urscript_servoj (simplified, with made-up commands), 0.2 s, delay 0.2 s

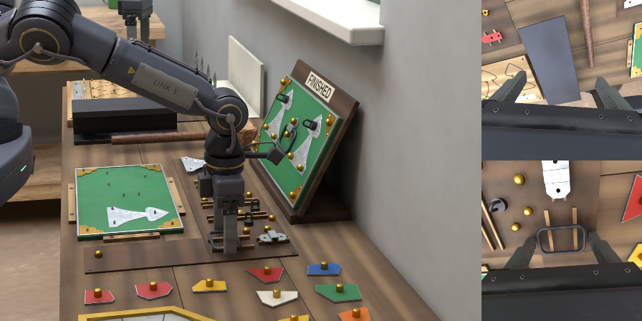R joints -1 64 7 59 -30 62 1, 627 -153 21, 0 0 -100, 32 -95 0, 86. L joints 17 2 -15 100 -18 68 -27, 330 450 228, 0 0 -100, 0 -100 0, 110. Torso joints 505. Base. Camera 808 -1399 590, -12 94 -32, 99 13 1
right: servoj([-0.0167, 1.1239, 0.1212, 1.0230, -0.5214, 1.0818, 0.0110])
right: rq_move(57)
left: servoj([0.2900, 0.0277, -0.2675, 1.7526, -0.3107, 1.1892, -0.4654])
left: rq_move(0)
set_torso([0.505])
set_base([0.000, 0.000, 0.0000])

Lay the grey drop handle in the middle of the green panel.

right: servoj([-0.0183, 1.1236, 0.1208, 1.0240, -0.5213, 1.0829, 0.0126])
right: rq_move(91)
